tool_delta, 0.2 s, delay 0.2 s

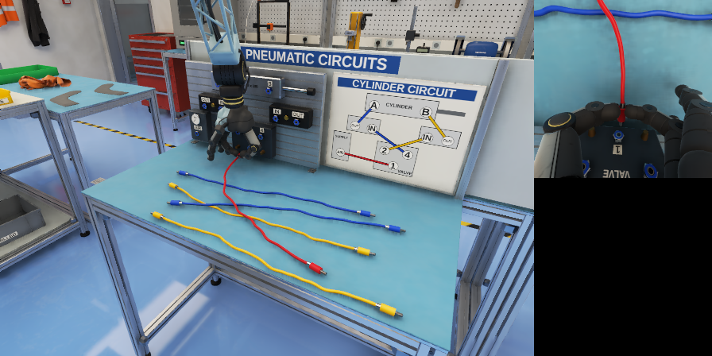R -92 432 940, 4 100 9, -89 0 46, 5, tips 0 -16 155, 30 94 176, 0 12 157, -30 95 177. Base. Camera 1268, 0 48 88, 100 1 0

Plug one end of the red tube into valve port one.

R493501501500499500495t500518489i500501500m500469474r500500500 B500500500
